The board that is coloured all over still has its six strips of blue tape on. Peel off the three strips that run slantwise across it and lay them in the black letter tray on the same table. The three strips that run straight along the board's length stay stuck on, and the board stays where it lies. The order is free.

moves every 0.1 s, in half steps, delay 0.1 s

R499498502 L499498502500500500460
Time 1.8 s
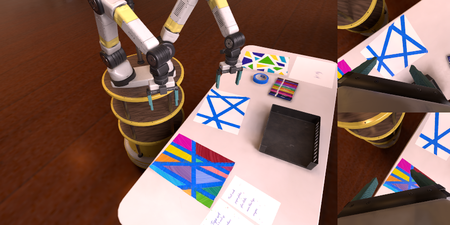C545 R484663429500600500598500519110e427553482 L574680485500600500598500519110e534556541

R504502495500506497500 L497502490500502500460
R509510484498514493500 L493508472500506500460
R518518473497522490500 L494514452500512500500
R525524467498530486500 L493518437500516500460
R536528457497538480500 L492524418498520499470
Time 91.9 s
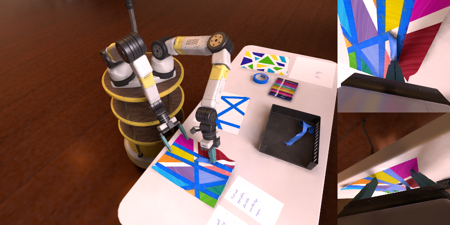C545 R500727416545569444578500563110e454593450 L544723383517592464560519578001e555611477

L523490467478500493500
L515494481486500495500
hold
hold
hold
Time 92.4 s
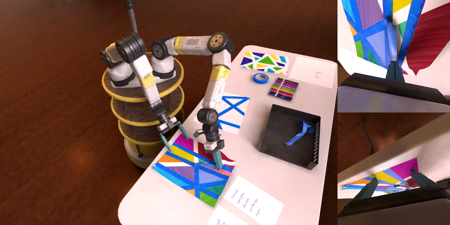C545 R500727416545569444578500563110e454593450 L549721377522585453561526575001e556612478

hold
hold
R498500509
R498478506
R502446494502494504500
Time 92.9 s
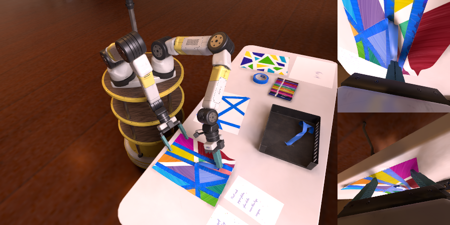C545 R500725416545570445577500563110e453590451 L549722377522585453561526575001e556612478

R503426482502488507500
R514422455507474513500
R523428430511462518500 L499498502
R527448412510452520500
R527476405510444520500
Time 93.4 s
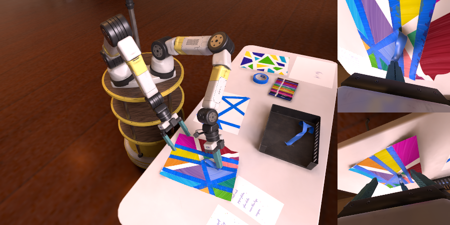C545 R506707402548579463556504582110e436577453 L549721377522585453561526575001e556612478

R525508401509442517500
R522534401510444513500
R520552417508452506500e451660410
R515560438507464500500e485646438
R511558466504478498500
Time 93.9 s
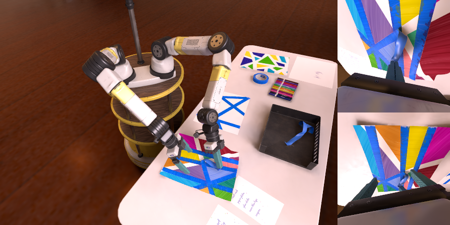C545 R512717378549587493512501599110e420610430 L549721377522585453561526575001e556612478

R504552485501488498500
R504540498
R500532500
R499528502
R498522503
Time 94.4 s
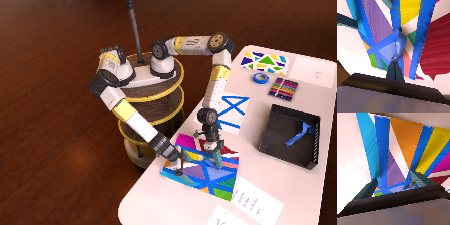C545 R513727376550586497507500600110e421622427 L549721377522585453561526575001e556612478

R496520505 L497498500
hold
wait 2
R498514503
R496510505 L499498502
R488508506499506502500
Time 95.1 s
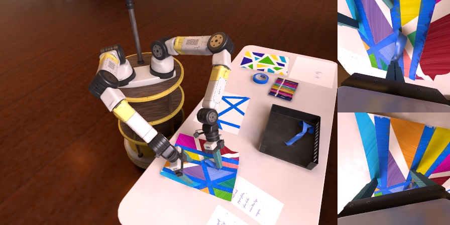C545 R513727376551586497507500600110e420622427 L549721377522585453561526575001e556612478

R475508506499510502500
R462508511500514503500
R454508510500518503500
R453508512500520500500
R456508512500518500500
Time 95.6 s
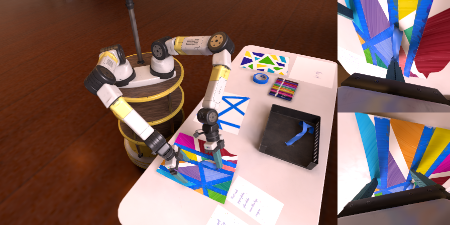C545 R505727377550586491519500598110e416614428 L549721377522585453561526575001e556612478

R463508509500514503500
R471510508500510503500
R481514508500506503500
R488520506
hold
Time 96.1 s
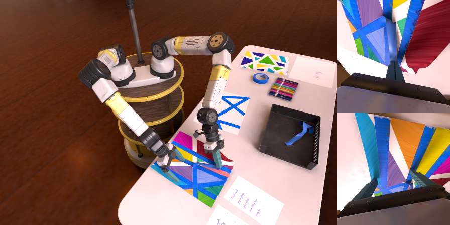C545 R499727378549586485529500596110e414610429 L549721377522585453561526575001e556612478

R491520506500500503500
hold
hold
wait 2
L505498494494500498500
L512496484490500497500
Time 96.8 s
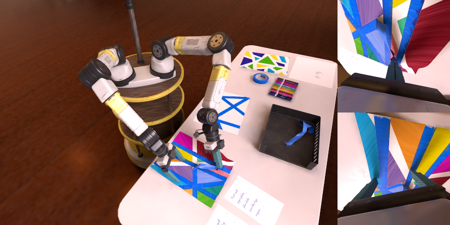C545 R499727378549586485529500596110e414610429 L549721377522585452562526574001e556612478

L514494478486502495500e512522504
L515492474484502495500
L520492467482500494500
L525490461479500491500
L532490454480500490500
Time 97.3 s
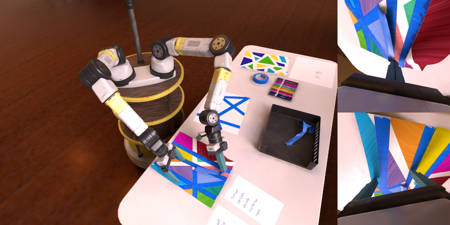C545 R499727378549586485529500596110e414610429 L554720369525576441563533570001e559619479

L540490448480500490500
L548488441482498491500
L555488441484498491500
L559486442486498489500
L560486445486498489500
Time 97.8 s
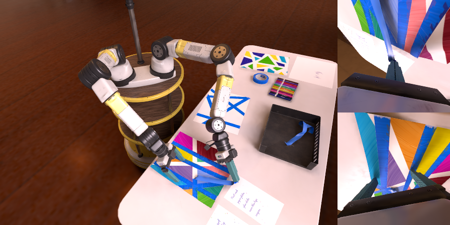C545 R499727378549586485529500596110e414610429 L567718353532563430566538565001e558630475

L563484447486498489500
L564484449486498489500
L563486450487498487500
L565486454487498487500
L564486466488498489500
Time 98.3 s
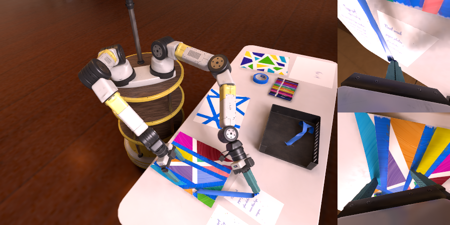C545 R499727378549586485529500596110e414610429 L585714339539551424569539561001e554642469

L564490479490496490500
L557494488491496488500
L548496496493498490500
L527496501
L509496502
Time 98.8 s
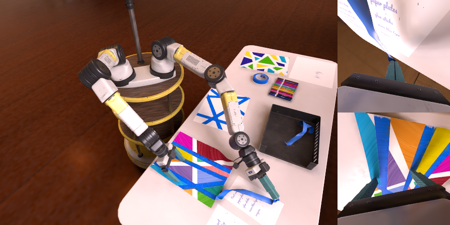C545 R499727378549586485529500596110e414610429 L601713334545542421571537560001e551650467

L497498500498498499500
L496498502
hold
hold
hold
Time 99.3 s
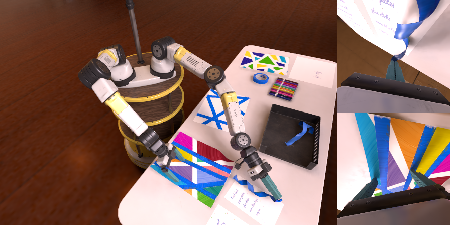C545 R499727378549586485529500596110e414610429 L601713334546541421570537560001e551651467

hold
hold
hold
hold
hold
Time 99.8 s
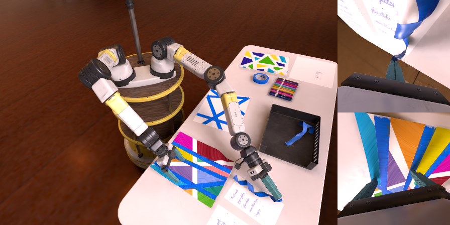C545 R499727378549586485529500596110e414610429 L601713334546541421570537560001e551651467

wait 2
L503484512503500502500
L509468524506498505500
L518452536508496506500
L519446545510496510500
L528432559513494513500e513390523
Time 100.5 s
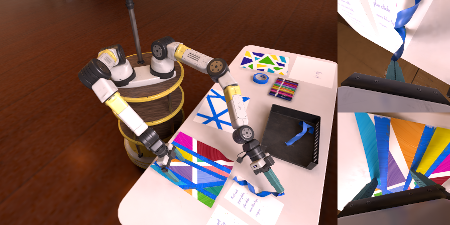C545 R499727378549586485529500596110e414610429 L605704341546547425567537564001e556637472

L531420569515494514500
L533412573517492513500
L534410574519490515500e500408536
L533408573519490515500
L533412575518490516500
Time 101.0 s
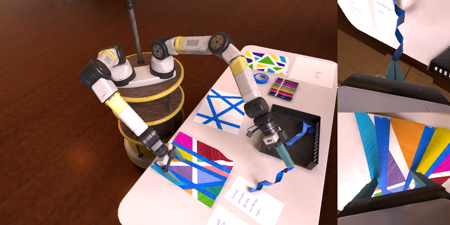C545 R499727378549586485529500596110e414610429 L615682360544564437557535575001e558609482

L533412573516490515500
L534414574517490513500
L536418578517490513500
L540424583516488512500e508482529
L545432590514486511500
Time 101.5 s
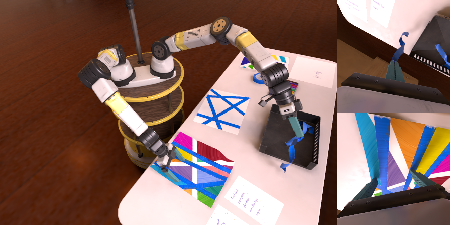C545 R499727378549586485529500596110e414610429 L625659381541578452545529585001e560599493

L549442598513486510500
L551452602511486506500
L551466604509484504500
L553478606506484505500
L553488608505484504500e515490549
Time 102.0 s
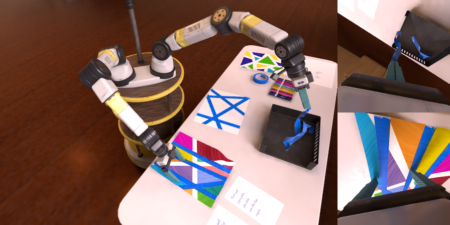C545 R499727378549586485529500596110e414610429 L640649408541584465530523592001e562591506

L553498608504484501500e514494554
L553500606503484500500
L546502595502486501500
L538504582502488501500
L531502564500490500500
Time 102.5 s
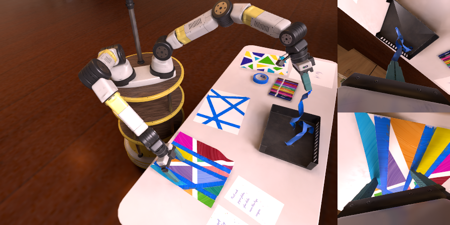C545 R499727378549586485529500596110e414610429 L653649435545585473517521596001e565589520

L522500550500492500500
L516500538501494498500
L511500528501496498500
L505498516
hold
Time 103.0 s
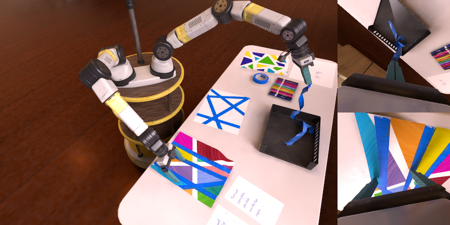C545 R499727378549586485529500596110e414610429 L658650444546585475513521597001e565588524

hold
L496498502
hold
hold
hold
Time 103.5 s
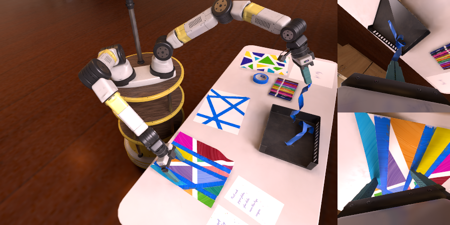C545 R499727378549586485529500596110e414610429 L658650444546585475513521597001e565588524

hold
hold
hold
hold
hold
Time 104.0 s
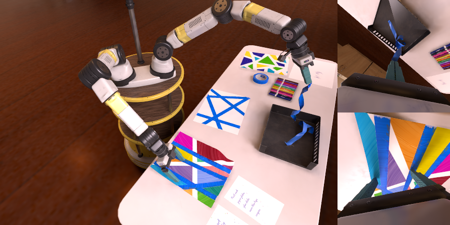C545 R499727378549586485529500596110e414610429 L658650444546585475513521597001e565588524

hold
hold
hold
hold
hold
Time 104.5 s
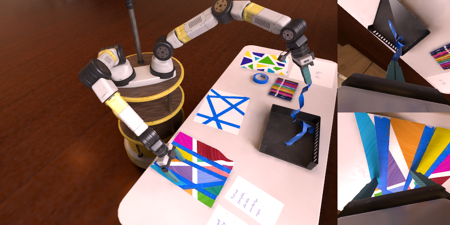C545 R499727378549586485529500596110e414610429 L658650444546585475513521597001e565588524

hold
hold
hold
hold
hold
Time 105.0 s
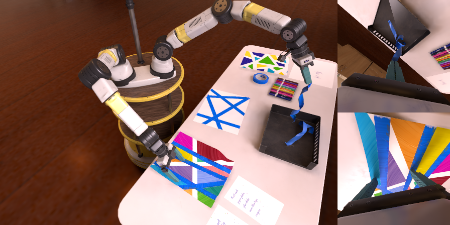C545 R499727378549586485529500596110e414610429 L658650444546585475513521597001e565588524

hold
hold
L497522500500500503500
L496548499504500505500e517530491
L497572498504500508500e523542487
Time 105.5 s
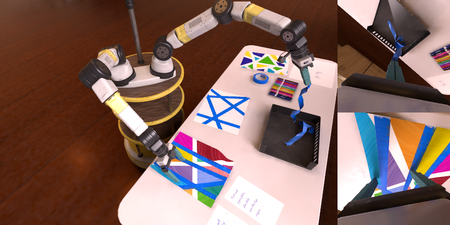C545 R499727378549586485529500596110e414610429 L658655444544586476513520597001e567590524

L494588495506500509500e523548483
L487602487507502510500
L477608477507504513500
L467604465507506513500
L458596453509508512500
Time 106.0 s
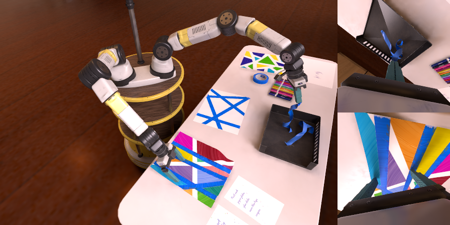C545 R499727378549586485529500596110e414610429 L654683438534592481513515598001e572605516

L451592445509510512500e507568442
L451590445509510512500e505574441
L454588448506510512500
L459584451506510509500
L468572466505508506500
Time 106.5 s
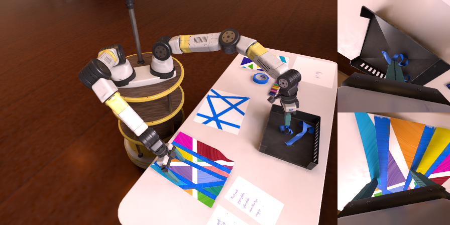C545 R499727378549586485529500596110e414610429 L642708424522597485521510597001e572623500

L475558476504504505500
L485544486500502503500
L490532493500502500540
L497516498500500500540
L496504499500500500540
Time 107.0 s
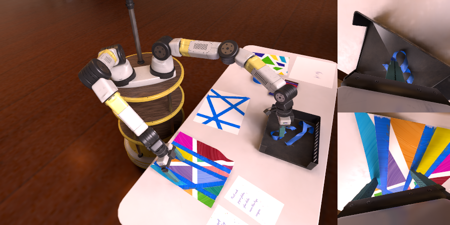C545 R499727378549586485529500596110e414610429 L639720419518597486524509597001e571632494

L497496500498500499540
L498494503498500499540
L498496503500500500526
hold
L497498500
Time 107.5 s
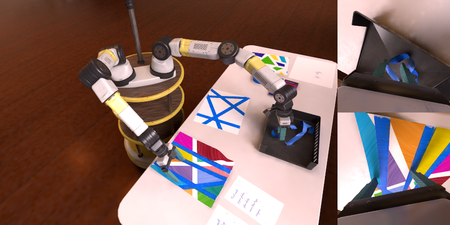C545 R499727378549586485529500596110e414610429 L638720419519597486524509597050e571631495

hold
hold
hold
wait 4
R491520506500500497500 L499478502
R491520506498500493500 L497456500
